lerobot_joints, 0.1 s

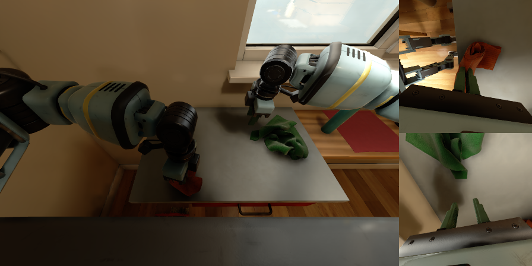R joints 115 40 -90 100 84 -87 -24, 538 -193 287, 13 -1 -99, -99 9 -13, 36. L joints 115 22 -98 121 96 -84 -8, 326 50 246, -15 4 -99, 95 -27 -15, 5. Torso joints 431. Base. Head 0 52. Camera 176 0 656, 62 0 -79, 0 -100 0
{"right_j1.pos": 114.5, "right_j2.pos": 39.8, "right_j3.pos": -89.7, "right_j4.pos": 99.9, "right_j5.pos": 83.5, "right_j6.pos": -87.2, "right_j7.pos": -24.4, "right_grip.pos": 32, "left_j1.pos": 115.2, "left_j2.pos": 21.8, "left_j3.pos": -97.7, "left_j4.pos": 121.1, "left_j5.pos": 95.9, "left_j6.pos": -83.9, "left_j7.pos": -7.6, "left_grip.pos": 5, "t1.pos": 430.7, "forward.pos": 0.0, "left.pos": 0.0, "turn_left.pos": 0.0, "pan.pos": 0.0, "tilt.pos": 51.9}

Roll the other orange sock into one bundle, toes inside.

{"right_j1.pos": 114.5, "right_j2.pos": 39.8, "right_j3.pos": -89.8, "right_j4.pos": 100.0, "right_j5.pos": 83.5, "right_j6.pos": -87.3, "right_j7.pos": -24.4, "right_grip.pos": 32, "left_j1.pos": 113.8, "left_j2.pos": 22.2, "left_j3.pos": -97.0, "left_j4.pos": 111.8, "left_j5.pos": 100.5, "left_j6.pos": -85.0, "left_j7.pos": -5.6, "left_grip.pos": 0, "t1.pos": 430.4, "forward.pos": 0.1, "left.pos": 0.1, "turn_left.pos": 0.0, "pan.pos": 0.1, "tilt.pos": 52.0}
